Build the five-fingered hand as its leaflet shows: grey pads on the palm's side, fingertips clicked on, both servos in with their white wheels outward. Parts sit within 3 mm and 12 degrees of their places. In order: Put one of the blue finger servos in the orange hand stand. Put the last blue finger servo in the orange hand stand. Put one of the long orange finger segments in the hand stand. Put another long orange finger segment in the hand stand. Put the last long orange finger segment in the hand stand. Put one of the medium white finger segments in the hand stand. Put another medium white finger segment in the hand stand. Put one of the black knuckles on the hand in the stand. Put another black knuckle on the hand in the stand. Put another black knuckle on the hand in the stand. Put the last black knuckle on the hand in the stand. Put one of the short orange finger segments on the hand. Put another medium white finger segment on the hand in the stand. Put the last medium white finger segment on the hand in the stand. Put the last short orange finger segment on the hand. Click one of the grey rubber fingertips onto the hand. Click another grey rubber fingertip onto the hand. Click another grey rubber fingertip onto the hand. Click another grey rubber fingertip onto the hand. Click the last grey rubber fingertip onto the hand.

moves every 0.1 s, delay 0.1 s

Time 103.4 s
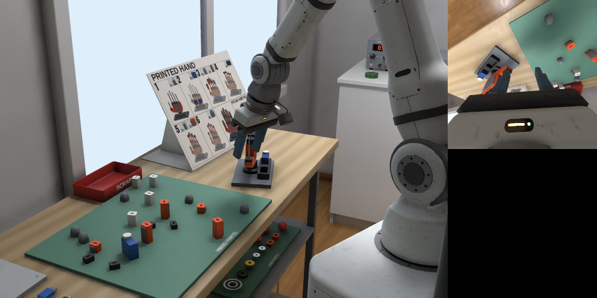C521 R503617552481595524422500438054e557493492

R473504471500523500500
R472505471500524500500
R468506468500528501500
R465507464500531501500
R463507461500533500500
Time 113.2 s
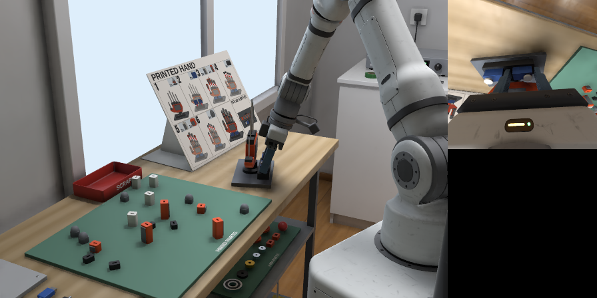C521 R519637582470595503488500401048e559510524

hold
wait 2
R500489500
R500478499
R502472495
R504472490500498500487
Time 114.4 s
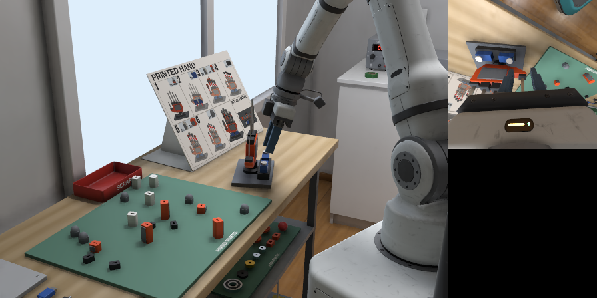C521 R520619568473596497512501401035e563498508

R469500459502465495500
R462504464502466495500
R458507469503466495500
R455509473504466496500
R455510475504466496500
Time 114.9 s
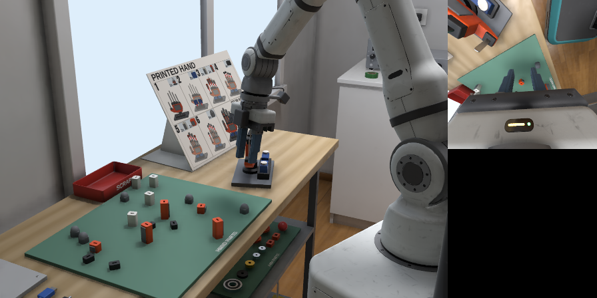C521 R503619547489599489569500427035e553497501

R454511477505466497500
R453512479505466498500
R453512479505466499500
R454512479505467500500
R456511479504474501500
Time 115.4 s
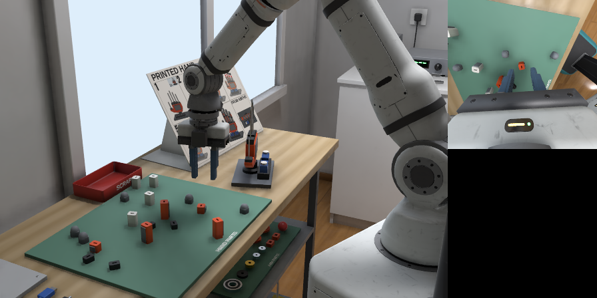C521 R476626533500600496599499489035e532506496

R459510479503483501500
R468508484502491501500
R478506489
R490502495
hold
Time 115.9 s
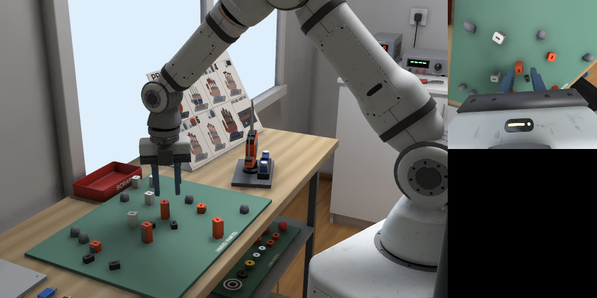C521 R459630524500600500599500512035e523511493

R500500499
R500500500
R500501500
R500506499
R500513498499501500500
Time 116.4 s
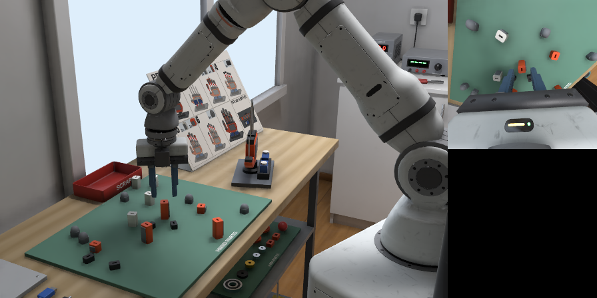C521 R459630524500600500599500512035e522512493

R500516498
R500515500
R500511500
R500506500
hold
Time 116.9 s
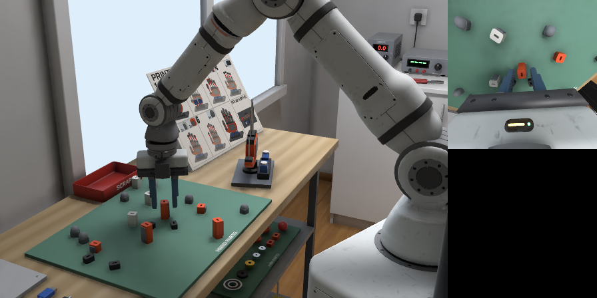C521 R459637524500600499599500511035e520515495

hold
R500500500500500500465
hold
hold
hold
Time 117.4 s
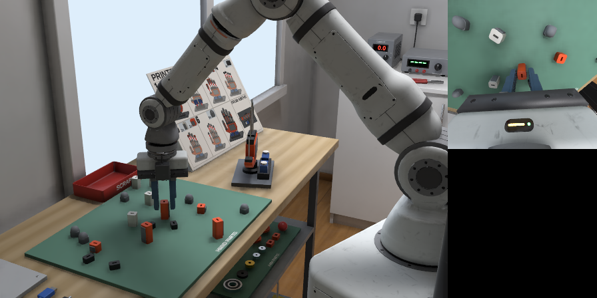C521 R459638524500600499599500511021e519515495

hold
hold
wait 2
R503488503
R508476507
R518468516500501500500
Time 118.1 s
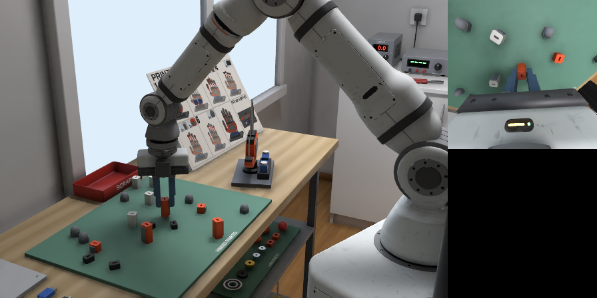C521 R460633525500600499599500511020e522512494

R528468524500503500500
R533469530500504500500
R535471532500505499500
R535473533500506499500
R536475533500506499500
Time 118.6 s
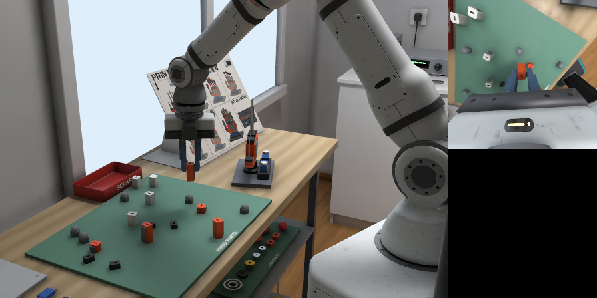C521 R477617541500600499600500503020e537503497

R536476533500506499500
R536476533501506500500
R537478534501506500500
R538480534500506499500
R537484534500505499500
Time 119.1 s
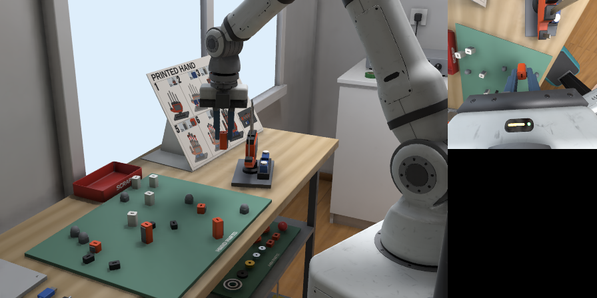C521 R496605559500600499600500492020e550498500

R535489532500504500500
R527497524
R517505515
R507506507
hold
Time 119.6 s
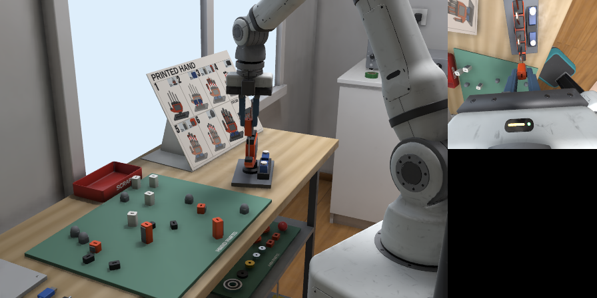C521 R508604570500600499599500488020e555499505

R500499500
hold
hold
hold
R500501499500501500500
R500502499
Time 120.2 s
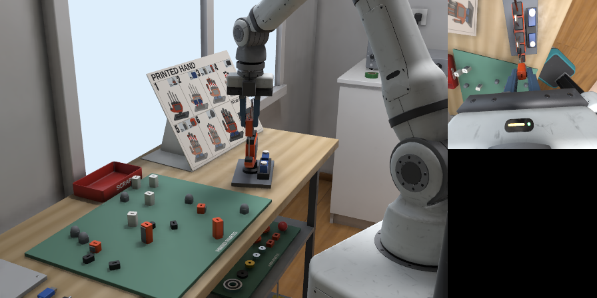C521 R508604570500600499599500488020e555499505

R500503499
R500504499
R501505500
R501505500
R500505500
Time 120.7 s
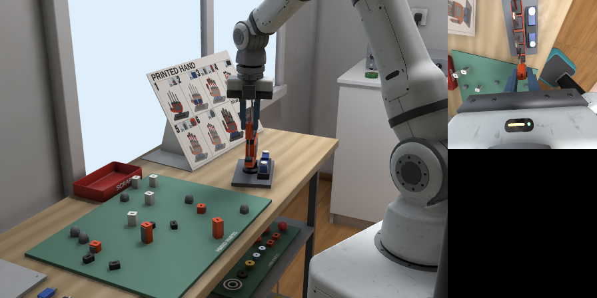C521 R509606570500600499599500487020e554499505

R500505499
hold
R500501500
hold
hold
R500506500
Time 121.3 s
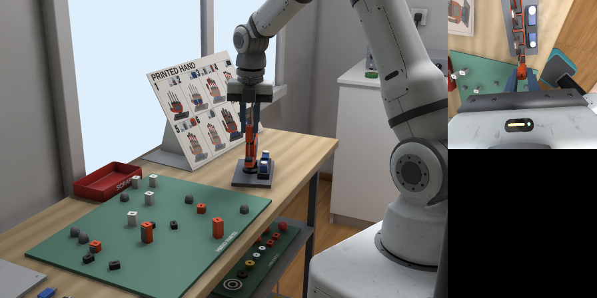C521 R509608570500600499599500487020e554500506

R500514499
R500524499
R500529499
R500522499500500500500
R500511499
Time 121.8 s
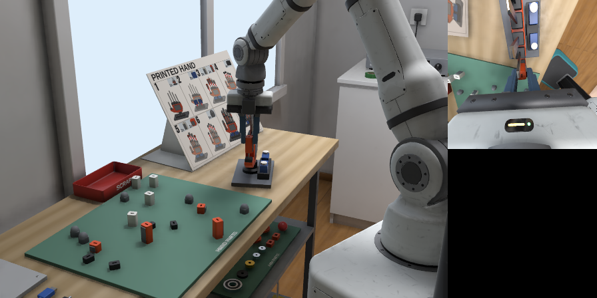C521 R509618570500600500599500487020e551503510

hold
hold
R500502499500500500515
R500502499500500500509
hold
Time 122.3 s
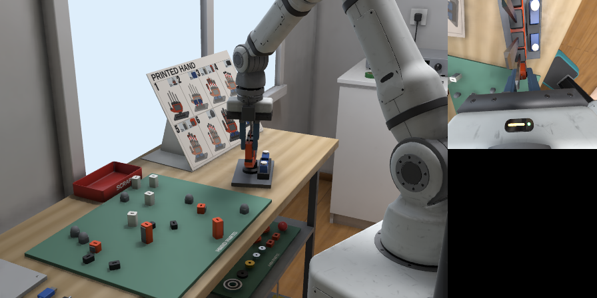C521 R509619570500600500599500488024e551503510

hold
hold
hold
hold
hold
R500486500
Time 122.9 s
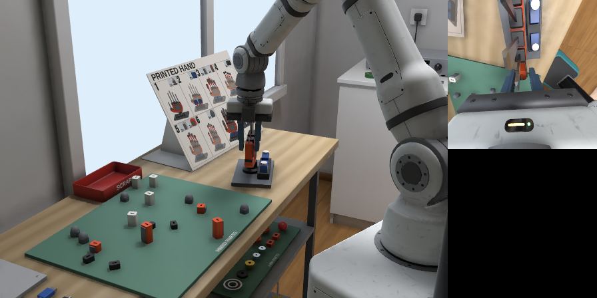C521 R508620570500600500599500488029e551503510

R499474497
R495476480500498500500
R489487462500495500506
R485497452500490500500
R485504448500486500500
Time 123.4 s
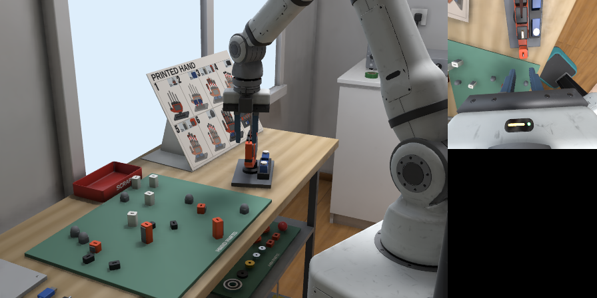C521 R505611559500600500600500493029e553498502

R485508448500484500500
R485510447499483500500
R485511448499483500500
R485513449499483500500
R485515449500483500500
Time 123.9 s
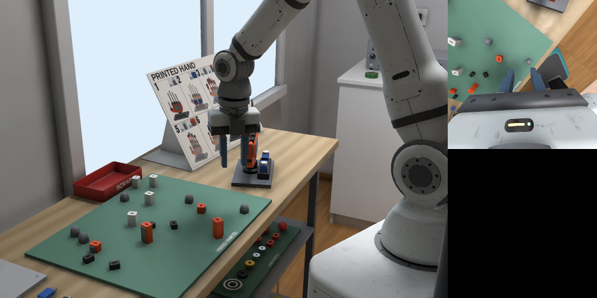C521 R497617528500600500597500526035e550494488

R485517449500484500500
R486519452499486500500
R487521457499488500500
R491521470499493501500
R495518482
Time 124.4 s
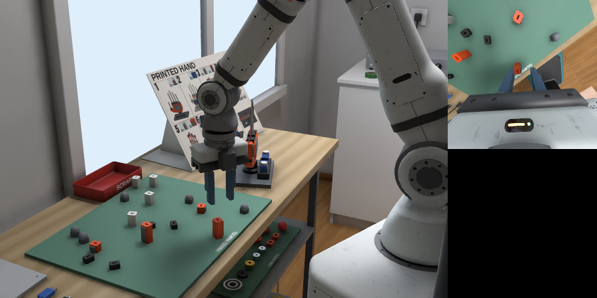C521 R490626506501600501588499547035e544495482

R498511493
R499503498
R500500500500500500500
hold
hold
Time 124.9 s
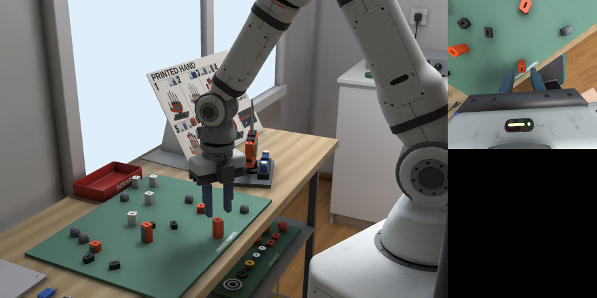C521 R490630503500600500588500548035e540497481

R500506500500499500500
R500513499500497500500
R500516499
R500515500
R501511500
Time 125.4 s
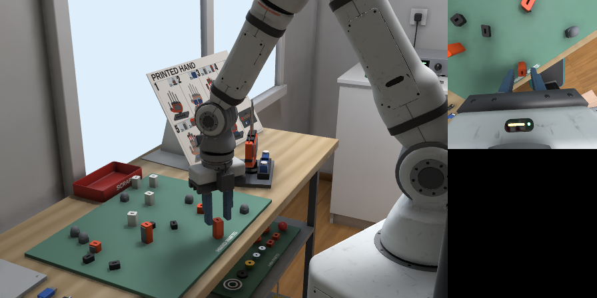C521 R490636503500600500586500550035e536499483

R500506500
hold
hold
R500500500500500500465
hold
hold
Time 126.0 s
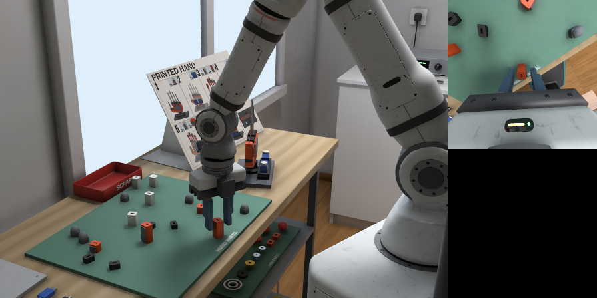C521 R490638503500600500587500550034e535500484

hold
hold
hold
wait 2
R501488503
R502477508
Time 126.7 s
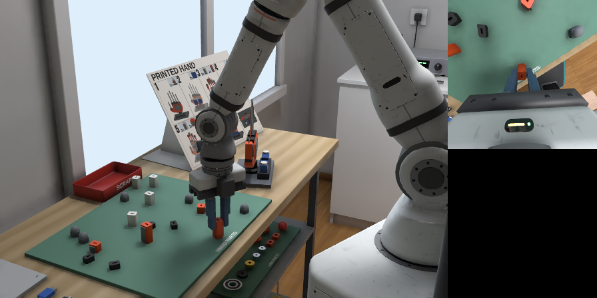C521 R490638503500600500587500550020e536499483

R506470520500502500500
R509468532500505500500
R511468539500508500500
R511468541500511500500
R511469541500512499500
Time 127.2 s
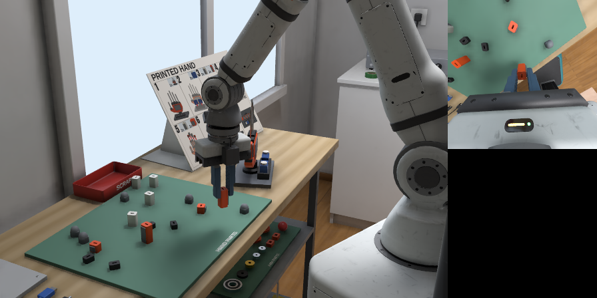C521 R494621517500600500591501542020e549494485

R511470541500513499500
R511471542501513500500
R511471542501513500500
R511472542501512499500
R511473542500512499500
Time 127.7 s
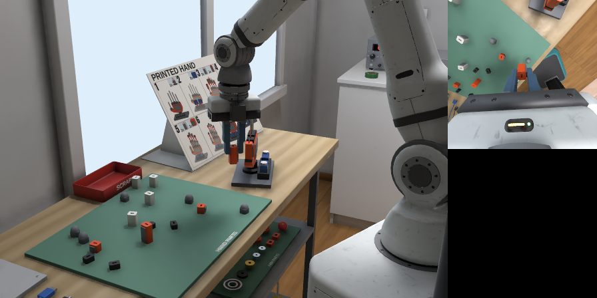C521 R499605540500600500598500519020e556493489

R512473542500513500500
R512473543500513500500
R512474544501513500500
R511476544501512499500
R512479543500509499500
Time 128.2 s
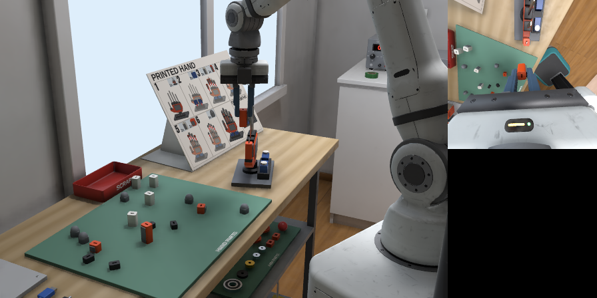C521 R505591563500600500600500496020e558495497

R511483541500506500500
R509492532
R505500520501501500500
R502503509
hold
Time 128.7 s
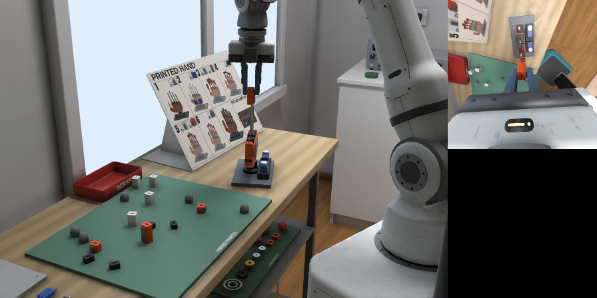C521 R510586580500600500599500488020e557498505

hold
hold
hold
R501502499500501500500
R501505499
R500506499
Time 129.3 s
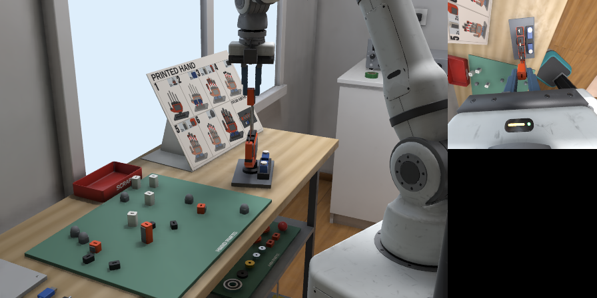C521 R510587580500600500599500487020e557498505

R500506500
R500506500
R501505500
R500503499
hold
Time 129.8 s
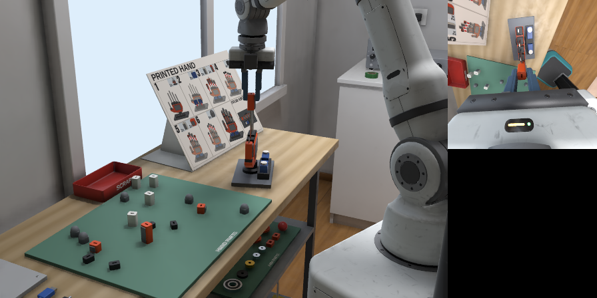C521 R510590580500600500599500487020e556499506

hold
R500507500
R500515500
R500524500499500500500
R500531500
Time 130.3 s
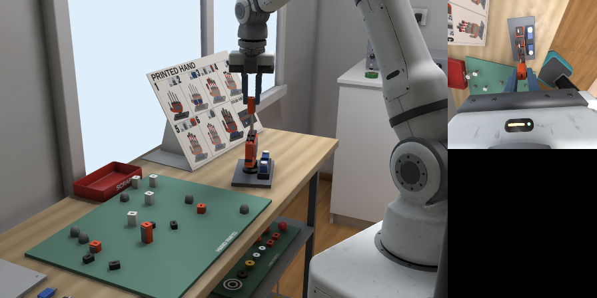C521 R510594580500600500599500487020e555500508

R500535500
R500532499
R500522499
R500510500
hold
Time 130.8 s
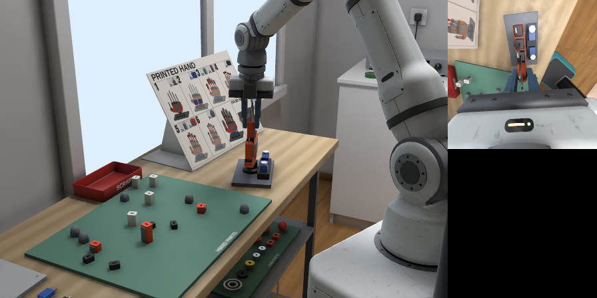C521 R510609580500600500599500487020e553503512

hold
R500502500500500500514
R500502500500500500509
hold
hold
hold
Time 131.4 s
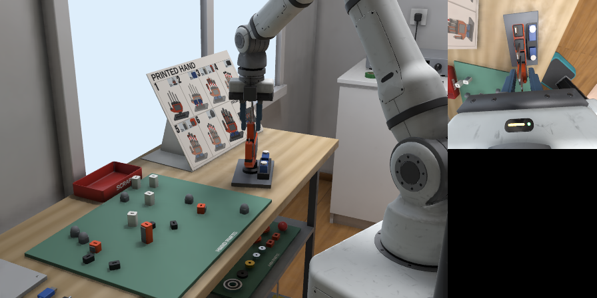C521 R510610580500600500599500487029e553504512

hold
hold
hold
R501486500
R500472499
R498460496
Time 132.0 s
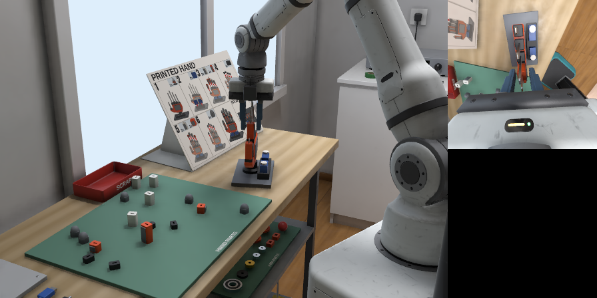C521 R510606580500600500599500487029e554502510

R494458491500501500506
R484471478500506500500
R474489464500512500500
R468502457500522500500
R468508457500531500500
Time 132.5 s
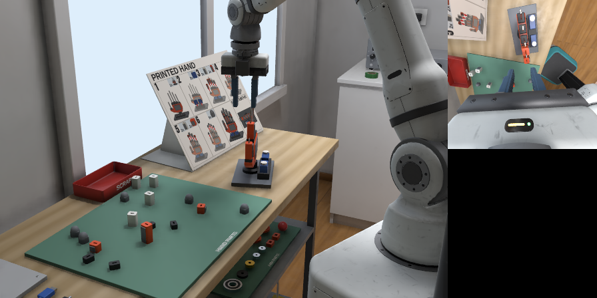C521 R502592568500600500597500474035e554497500

R470512457499535500500
R470514458499537500500
R470516458500538500500
R470517459500537500500
R471518459500537500500
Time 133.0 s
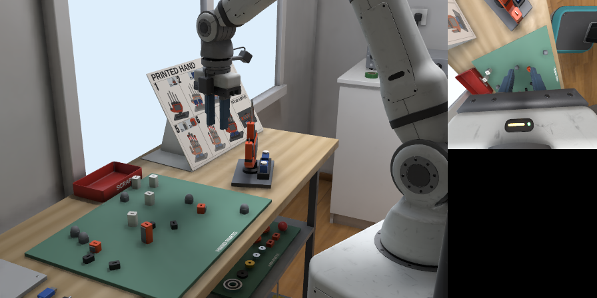C521 R485599545500600500560500420035e547496492

R470519459500538500500
R471520459500538500500
R471520460500537500500
R471521460500537501500
R471522461500538501500
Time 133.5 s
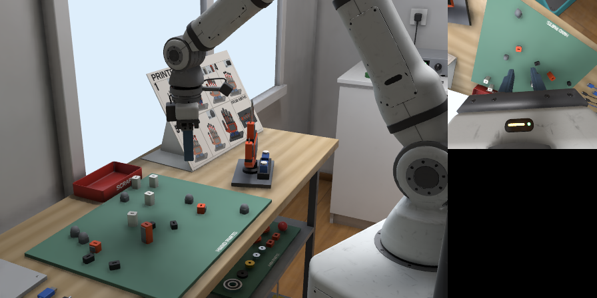C521 R470610523501600500496500400035e537500487

R472524461499537500500
R472525462499535500500
R474527464500528501500
R477527467500519501500
R484523477500510500500
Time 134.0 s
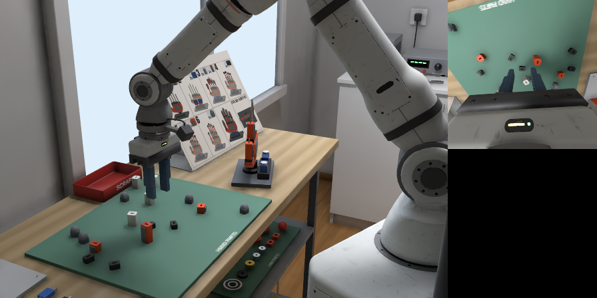C521 R456624503500600500440500420035e523507481

R490518487
R496510494
hold
hold
hold
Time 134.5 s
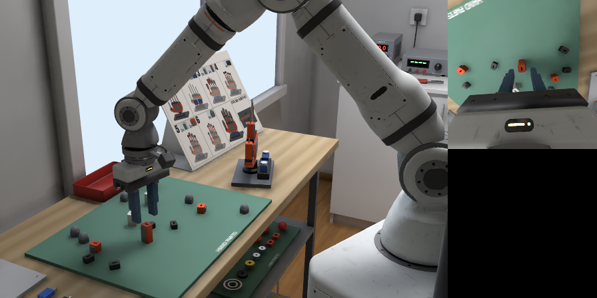C521 R452630497500600500436500424035e519510480

hold
R501506500
R501513500
R500517500
R500516500
R500510500500500501500
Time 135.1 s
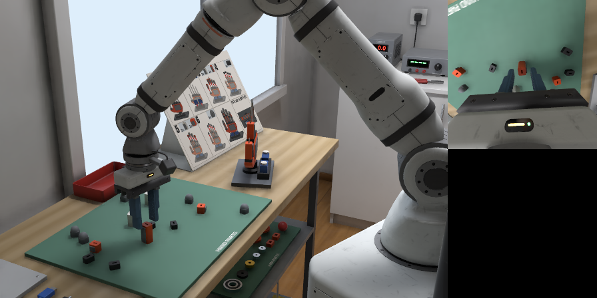C521 R452635497500600500436500423035e516513481

R501505500
R500502500
R500501500
hold
R500500500500500500465
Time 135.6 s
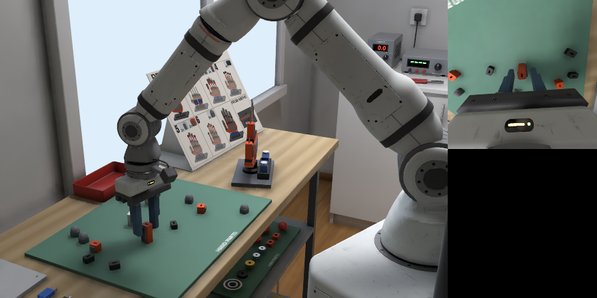C521 R452638497500600500436500423035e516513481

hold
hold
hold
hold
hold
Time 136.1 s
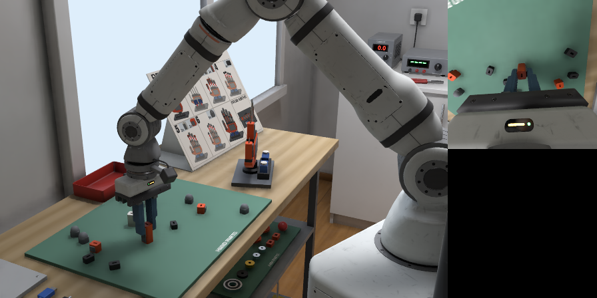C521 R452638498500600500436500423020e516514481

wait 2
R503489503
R506477508500499500500
R514471520500495500500
R521471531500490500500
R525472537500481500500
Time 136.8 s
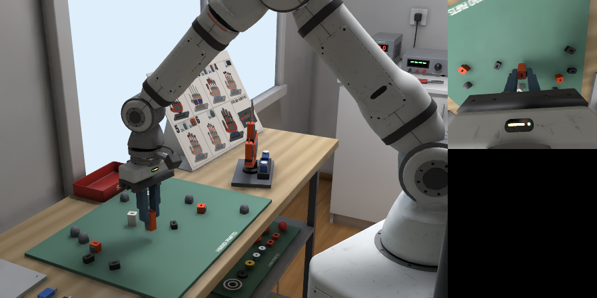C521 R456629504499600500440500420020e524507483

R526472537500473499500
R526472538500469499500
R526473538500467500500
R526474538500466500500
R526475538501466500500
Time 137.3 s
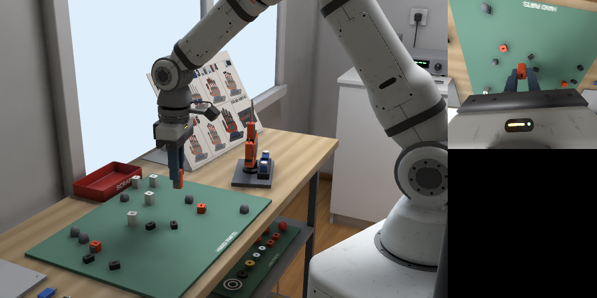C521 R469614524499600499488499401020e537500489

R526475539501467500500
R527475539500467500500
R526475539500466500500
R526476539501466499500
R526476539501466500500
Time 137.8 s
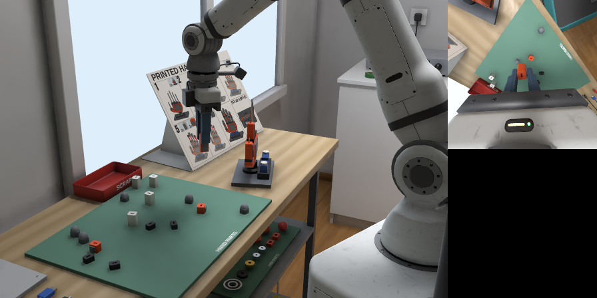C521 R483601545499600499548500412020e547497494

R527476539500466500500
R527477539500466500500
R527478540500466500500
R527479540500467500500
R528479540501470500500
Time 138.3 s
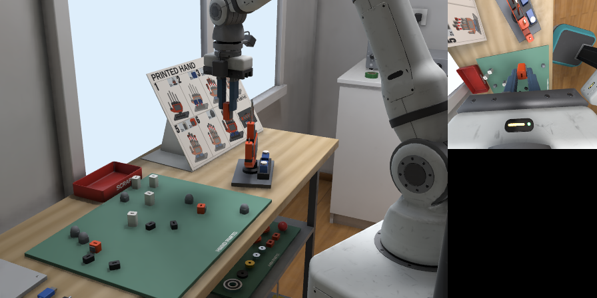C521 R496589564499600499588500452020e553497499

R527482539501477500500
R525486537500485500500
R519495529500492500500
R513501519
R506502508
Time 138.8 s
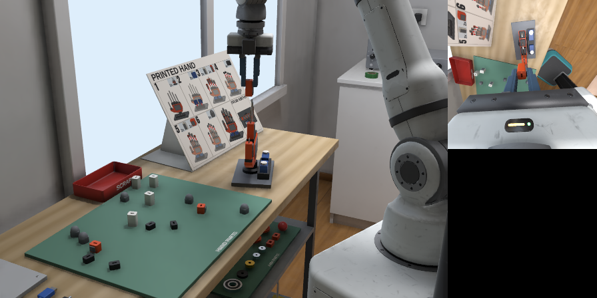C521 R510582585499600499599500488020e557500509

hold
R500500500
hold
hold
R500501499
R499502498
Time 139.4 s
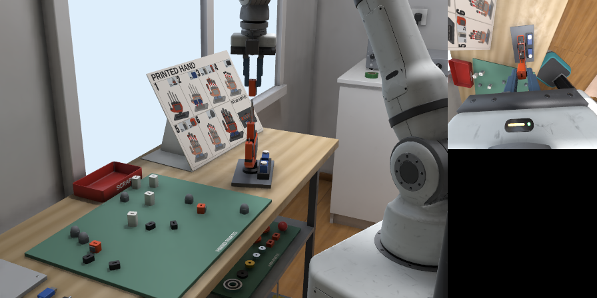C521 R511582586500600500599500488020e557500509

R499503498
R500503499
R500504500
R500505500
R500506500
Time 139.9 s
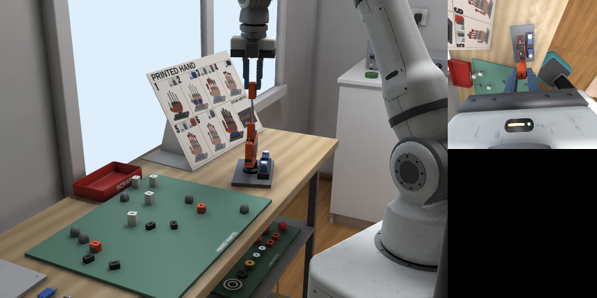C521 R511584586500600500599500488020e557500509

R500505500
hold
R500501499
hold
hold
R500507499
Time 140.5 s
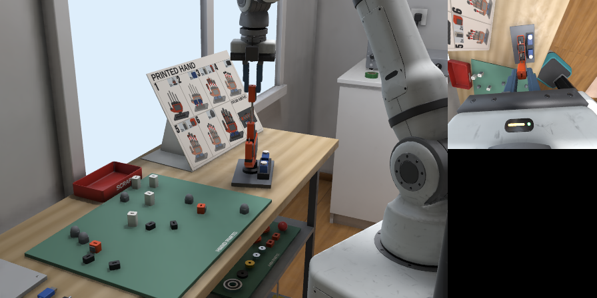C521 R511586586500600500599500488020e556501509

R500514499
R500521499
R500526499
R500528499
R500528499
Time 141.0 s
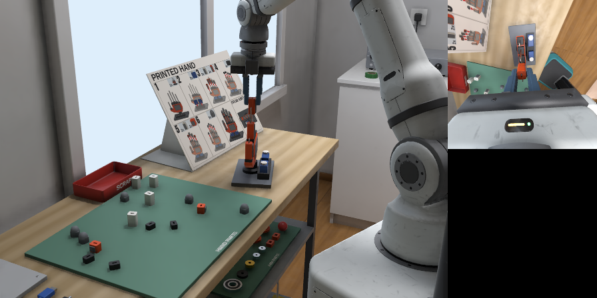C521 R511597586500600500599500488020e555503512

R500528499
R500526499
R500518499
R500509499
hold
